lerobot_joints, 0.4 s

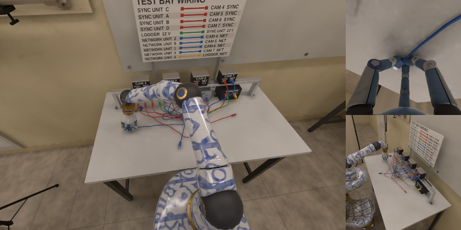R joints -1 65 52 78 -46 52 -135, 543 336 814, 0 21 -98, -98 -21 -5, 9, tips 0 -16 146, 9 8 144, -5 9 144. Torso joints 504. Base. Head -8 50. Camera 16 140 1524, 64 -9 -77, -14 -99 0
{"j1.pos": -1.4, "j2.pos": 64.6, "j3.pos": 51.7, "j4.pos": 78.0, "j5.pos": -45.7, "j6.pos": 52.1, "j7.pos": -135.0, "grip.pos": 6, "thumb_x.pos": 0.0, "thumb_y.pos": -15.5, "thumb_z.pos": 146.1, "index_x.pos": 8.7, "index_y.pos": 7.5, "index_z.pos": 143.8, "middle_x.pos": -5.1, "middle_y.pos": 9.1, "middle_z.pos": 144.2, "t1.pos": 504.1, "forward.pos": 0.0, "left.pos": 0.0, "turn_left.pos": 0.0, "pan.pos": -8.0, "tilt.pos": 50.0}

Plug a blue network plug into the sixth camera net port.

{"j1.pos": -0.6, "j2.pos": 64.0, "j3.pos": 53.5, "j4.pos": 78.2, "j5.pos": -46.1, "j6.pos": 53.7, "j7.pos": -134.5, "grip.pos": 4, "thumb_x.pos": 0.0, "thumb_y.pos": 6.5, "thumb_z.pos": 134.1, "index_x.pos": -10.3, "index_y.pos": -5.4, "index_z.pos": 129.8, "middle_x.pos": 12.8, "middle_y.pos": -7.9, "middle_z.pos": 128.3, "t1.pos": 504.1, "forward.pos": 0.0, "left.pos": 0.2, "turn_left.pos": 0.0, "pan.pos": -8.0, "tilt.pos": 50.0}
